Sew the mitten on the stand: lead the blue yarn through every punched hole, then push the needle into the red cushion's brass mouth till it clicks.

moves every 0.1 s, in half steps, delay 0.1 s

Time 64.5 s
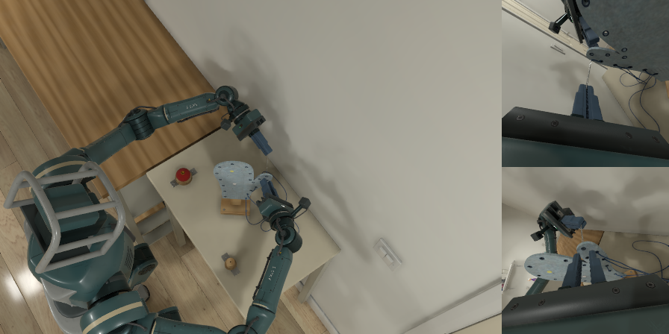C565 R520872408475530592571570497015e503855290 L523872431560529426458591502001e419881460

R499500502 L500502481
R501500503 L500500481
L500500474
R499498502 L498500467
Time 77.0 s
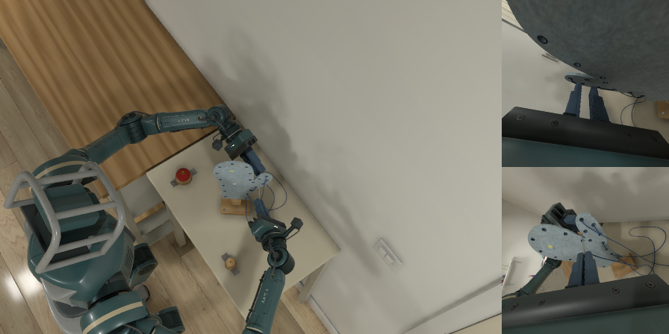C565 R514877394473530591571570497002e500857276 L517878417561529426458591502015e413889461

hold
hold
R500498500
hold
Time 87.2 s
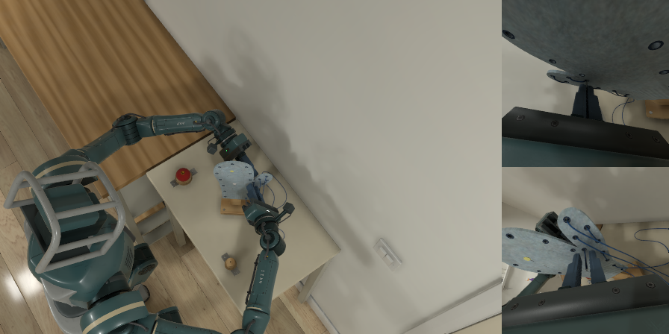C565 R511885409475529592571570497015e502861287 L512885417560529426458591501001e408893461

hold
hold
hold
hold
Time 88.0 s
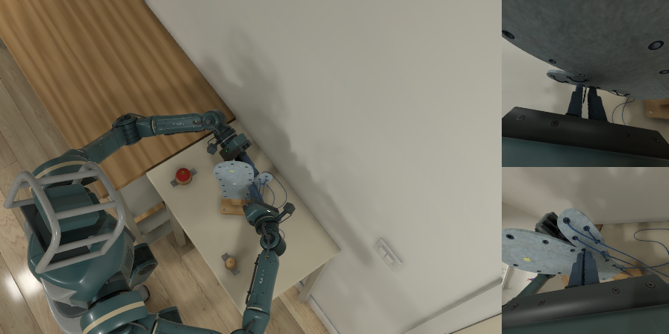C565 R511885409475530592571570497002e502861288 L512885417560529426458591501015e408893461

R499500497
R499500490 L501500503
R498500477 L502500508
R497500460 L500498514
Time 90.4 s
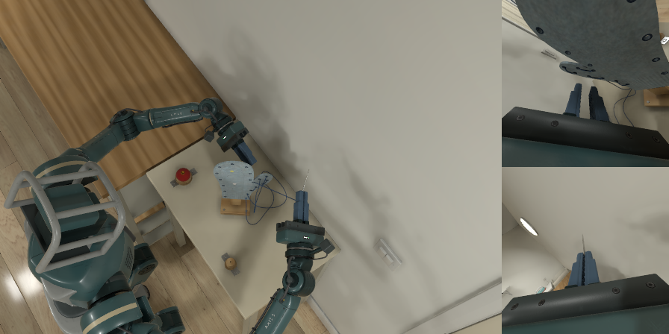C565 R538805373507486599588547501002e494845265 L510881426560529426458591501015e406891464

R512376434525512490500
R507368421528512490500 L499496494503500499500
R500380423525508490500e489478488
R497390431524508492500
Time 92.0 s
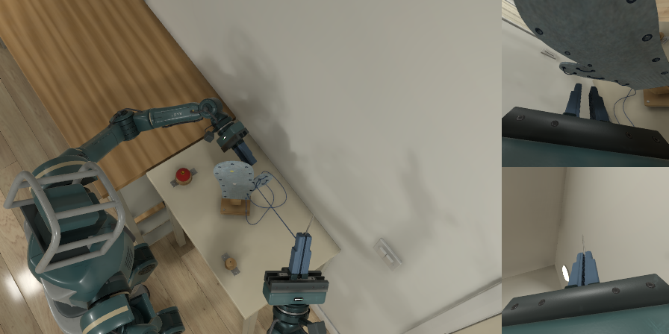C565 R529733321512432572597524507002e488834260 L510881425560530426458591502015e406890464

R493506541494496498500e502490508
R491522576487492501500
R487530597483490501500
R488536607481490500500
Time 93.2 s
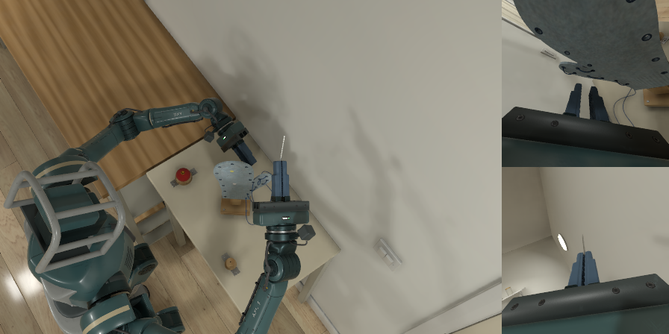C565 R520760373496462592594529516002e495832275 L510881425560530426458591502015e406890464

R498594561477494506500e504506505
R499598552477494506500e503510499
R502602544478496507500e506518499
R504606538478496507500e506520499
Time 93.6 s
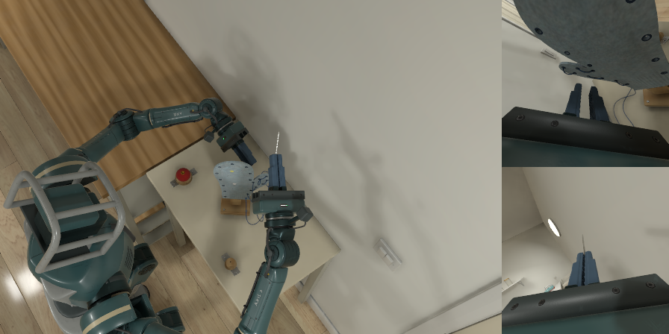C565 R520781384493477597592536515002e496834275 L510881425560530426458591502015e406890464

R502608533477496509500
R501610527477494509500
R499608523479494510500
R499610521479494510500
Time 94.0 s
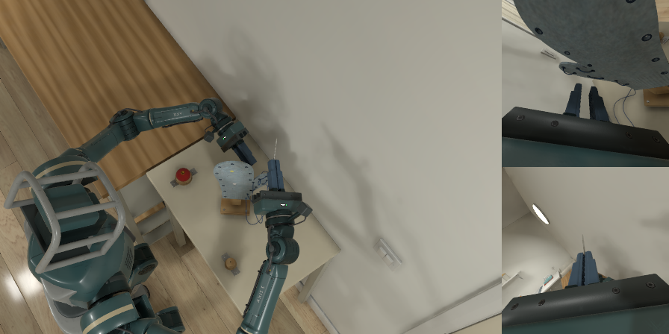C565 R521801390491490599589543512002e497838275 L510881425560530426458591502015e406890464

R496612517478496512500
R492612512478496512500
R490612508481496511500
R487612506481494511500e502520494
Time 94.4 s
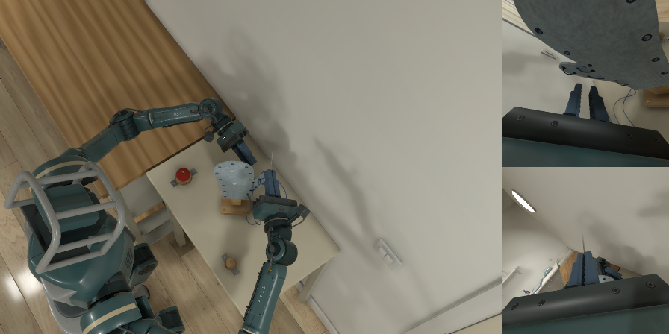C565 R519827394488506599584553507002e497844273 L510881425560530426458591502015e406890464

R486610503481494511500e500516493
R481610500480494513500 L501500496
R478610497481494514500 L499500490
R475610498481494514500 L499500483
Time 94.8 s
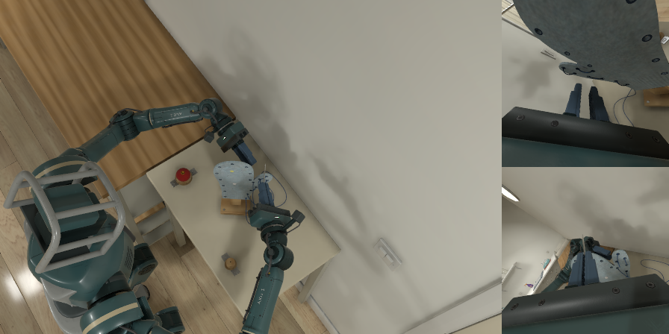C565 R515850394482518597579562503002e498849272 L510881425560530426458591502015e406890464

R472606499482494512500 L500500478
R474594500485496512500 L499500476
R475584498487496508500 L499500476
R480568501490496508500 L499500480
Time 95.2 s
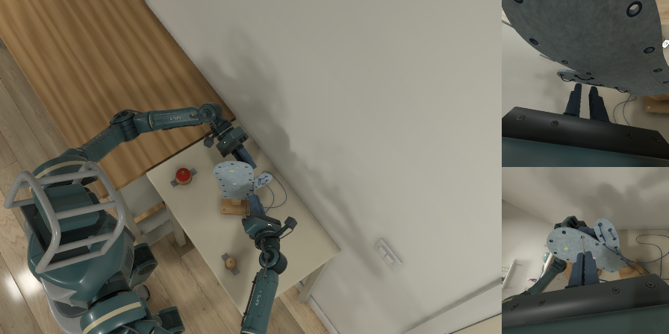C565 R510870394477527594573568498002e498854272 L510881420560530426458591502015e406891463

R482556505492496505500 L500500486
R489542510495498504500
R493528510
R498514506
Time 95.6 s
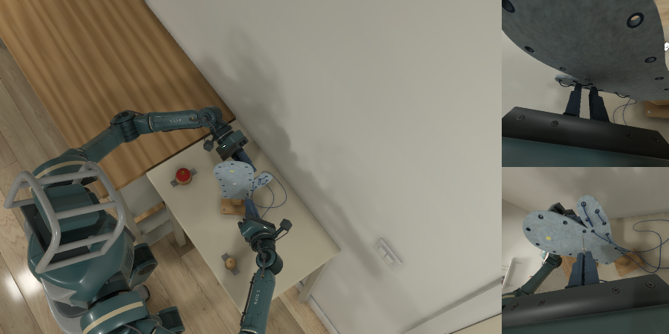C565 R507879395475529592571570497002e498857273 L510881418560530426458591502015e407891463

hold
hold
hold
R500500500
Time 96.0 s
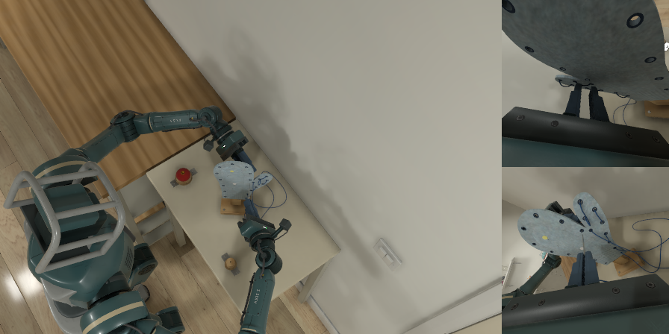C565 R507880395475529592571570497002e499858274 L510881418560530426458591502015e407891463

hold
hold
hold
hold
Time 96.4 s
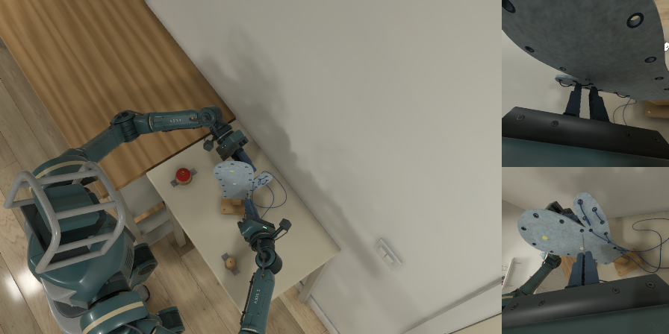C565 R507880395475529592571570497002e499858274 L510881418560530426458591502015e407891463

hold
hold
hold
hold
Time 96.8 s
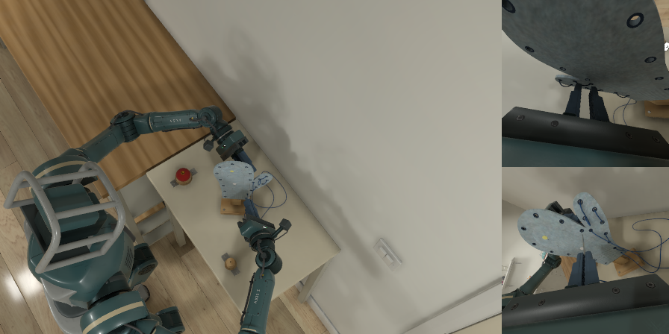C565 R507880395475529592571570497002e499858274 L510881418560530426458591502015e407891463

hold
hold
hold
hold
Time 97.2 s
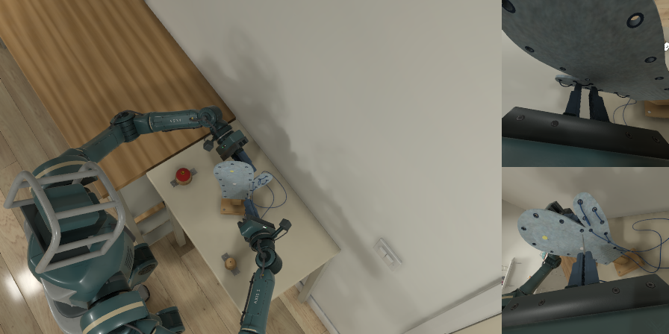C565 R507880395475529592571570497002e499858274 L510881418560530426458591502015e407891463

hold
hold
R501498503
R501496506 L498500499
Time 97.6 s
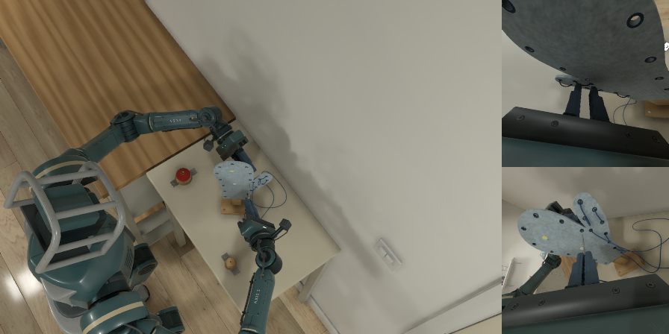C565 R507880395475529592571570497002e499858274 L510881418560530426458591502015e407891463

R502498508 L499500497
R500500507
R501500510
R501500517e506494516 L499500497
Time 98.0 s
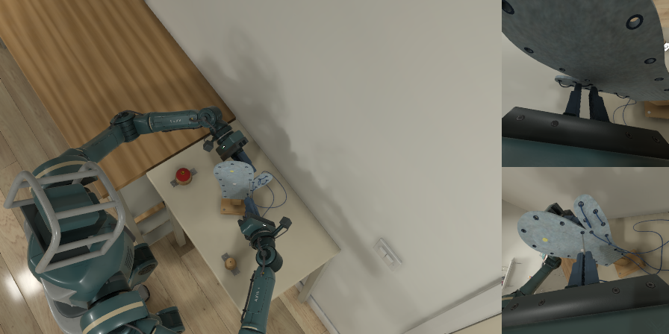C565 R507880397475529592571570497002e499857275 L510881418560530426458591502015e407891463

R501500527e508492524
R501500534 L500500500
R501500539
R503500540
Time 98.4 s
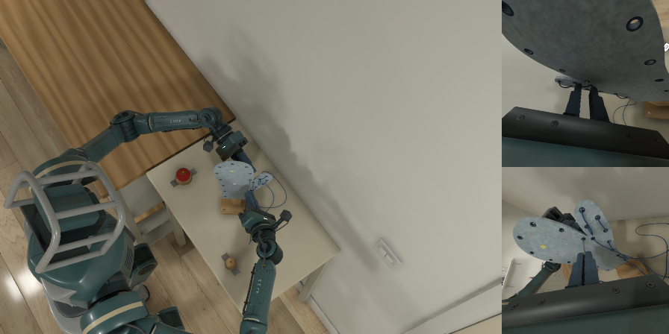C565 R508880403475529592571570497002e501856280 L510881417560530426458591502015e406891463

R502500533500502500500
R501500524
R501500513
hold
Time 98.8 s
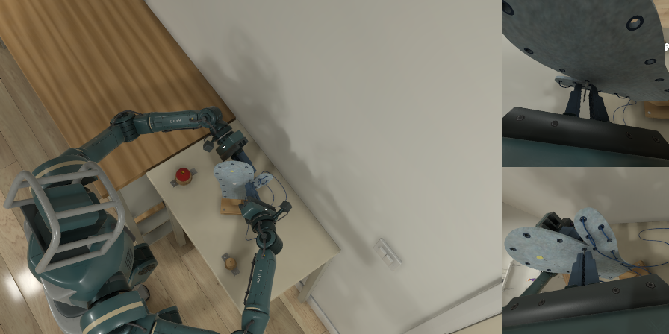C565 R508880409475529592571570497002e502856286 L510881417560530426458591502015e407891463

R500500500
hold
hold
hold
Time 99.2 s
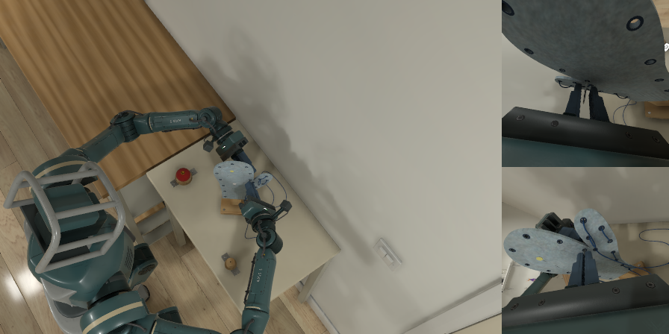C565 R508880409475529592571570497002e502856287 L510881417560530426458591502015e407891463

hold
hold
hold
hold
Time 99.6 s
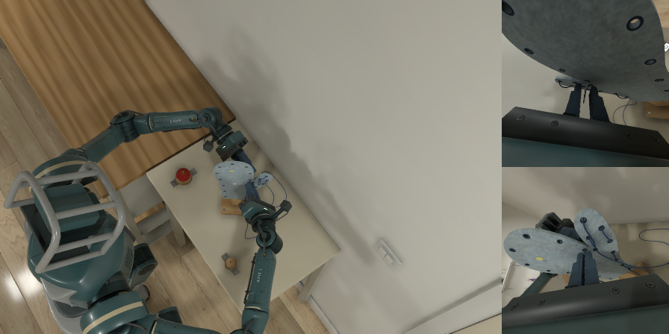C565 R508880409475529592571570497002e502856287 L510881417560530426458591502015e407891463

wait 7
L500500500500500500485
hold
hold
hold
R500500500500500500513
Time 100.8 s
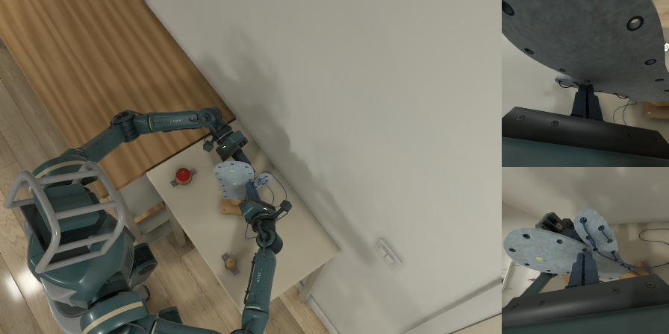C565 R508880409475529592571570497002e502856287 L510881418561529426458591502001e407891463

hold
hold
hold
R501500498 L500500507
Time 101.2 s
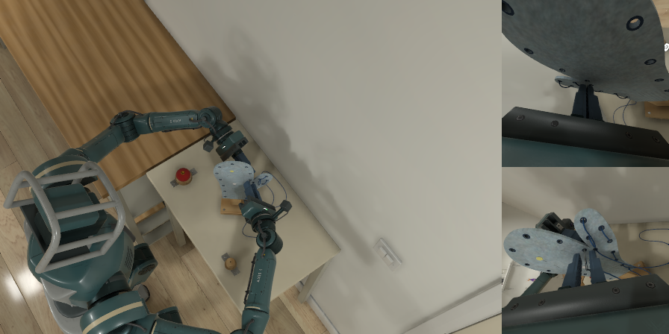C565 R508880409475529592571570497015e502856287 L510881417560530426458591502001e406891463

R501500496 L501500517
R500500493 L501500534
R498500492 L503500547
R499496490 L503498554
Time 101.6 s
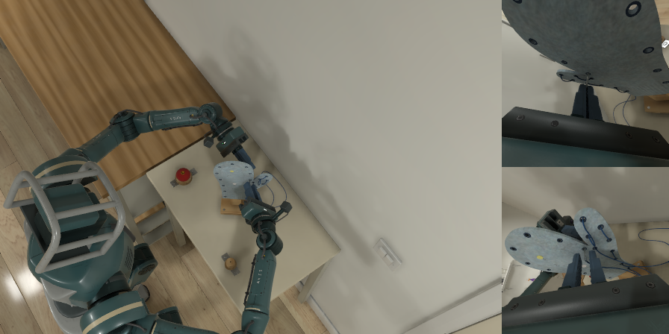C565 R508880408475529592571570497015e502856286 L510881424560530426458591502001e406891464

R499492487 L501498553
R499482490 L500492543
R499470494 L501480527
R497460501 L501464513
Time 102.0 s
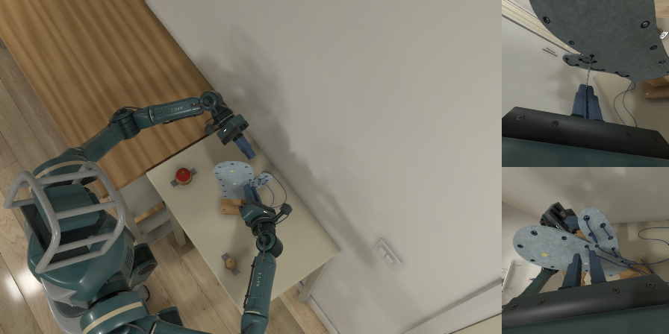C565 R508876406475529592571570497015e502854284 L510879433560530426458591502001e407888465

R498460506 L499456502
R500466512500498500500 L499456494
R500476514 L500466493
R500488512 L499478494
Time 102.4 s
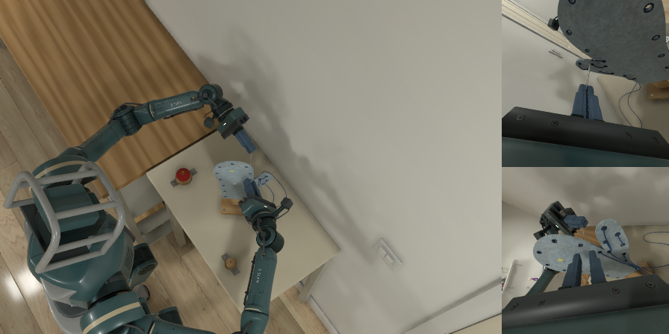C565 R508869408475529592571570497015e502850286 L510870432560530426458591502001e408884466

hold
hold
hold
hold
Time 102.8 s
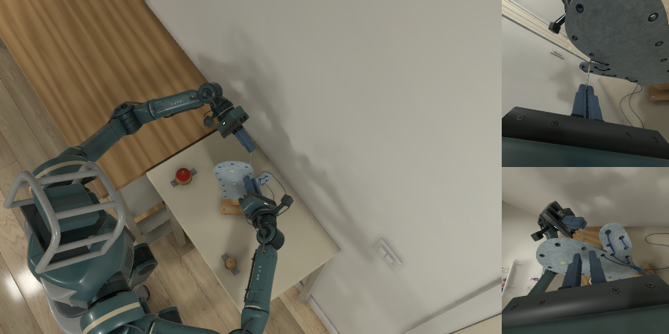C565 R508869409475529592571570497015e502850286 L510869432560530426458591502001e409884466

hold
hold
hold
hold
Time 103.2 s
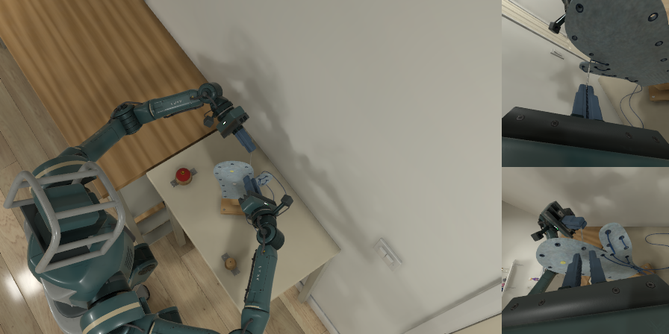C565 R508869409475529592571570497015e502850286 L510869432560530426458591502001e409884466

hold
hold
R500498500
hold
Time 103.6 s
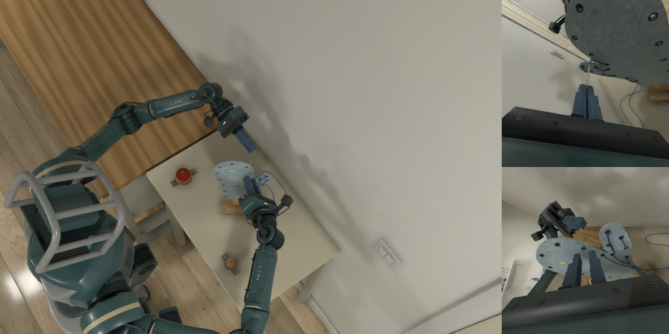C565 R508869409475529592571570497015e502850286 L510869432560530426458591502001e409884466

hold
L502500494
R501500503 L502500487
L499500483
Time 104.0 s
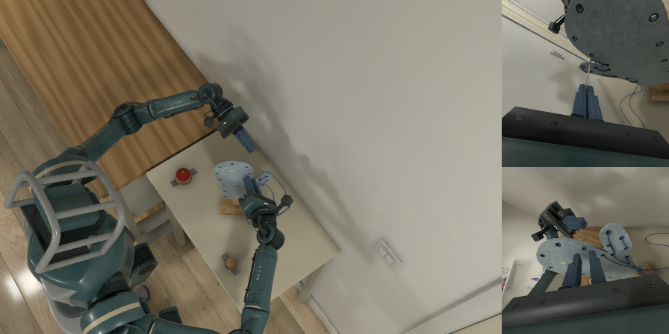C565 R508869409475529592571570497015e502850286 L510869431560530426458591502001e409884466

L499502480
R499498502 L499502476
L499500466
L497500460
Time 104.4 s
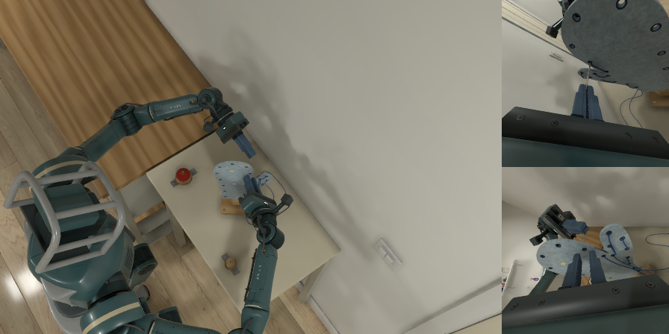C565 R508868409475529592571570497015e502850287 L510869426560530426458591502001e409885466

L499500458497500501500
L499500466
L499500473
hold
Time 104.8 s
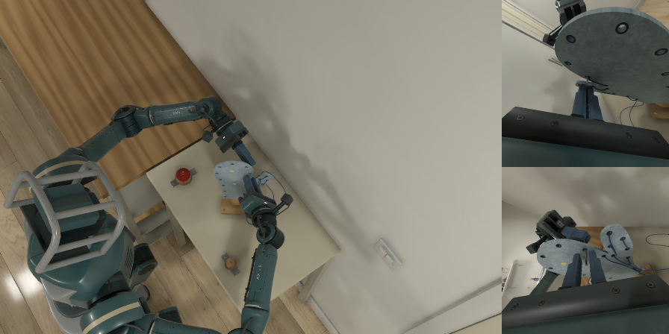C565 R508868409475529592571570497015e502850287 L510869419561529426458591501001e409886465

hold
hold
hold
hold
hold
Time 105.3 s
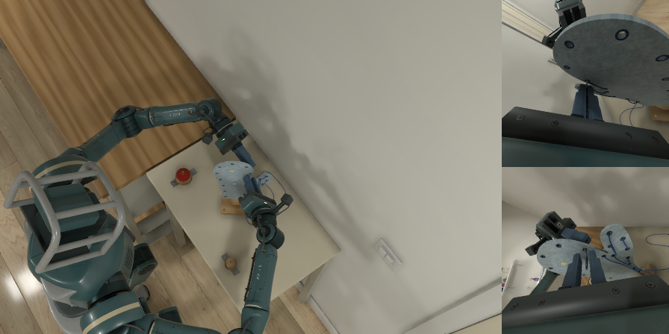C565 R508868409475529592571570497015e502850287 L510869418560529426458591501001e409886465

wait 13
R502500501500502500500
R502502501497502501485
hold
hold
hold
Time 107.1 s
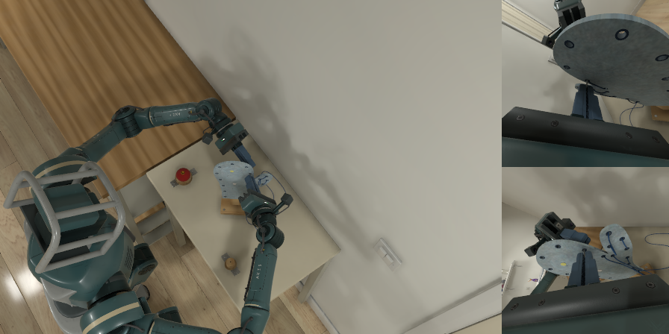C565 R508868410475530592571570496002e502849287 L510869418560529426458591501001e409886465

L501500498500500500514
hold
L500500500
hold
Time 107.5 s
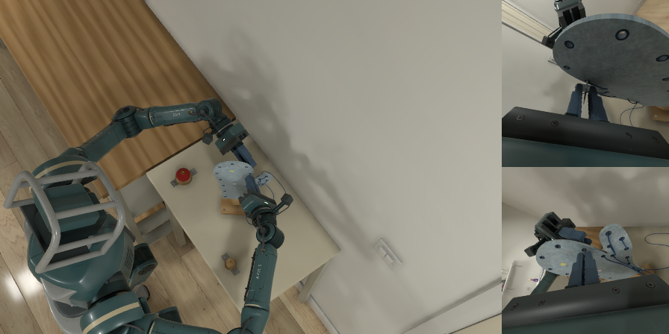C565 R508869410475530592571570496002e502849287 L510869418560529426458591501015e409886465

R499500497
R499500487 L499500504
R499500476 L501500510
R497500460 L501498517
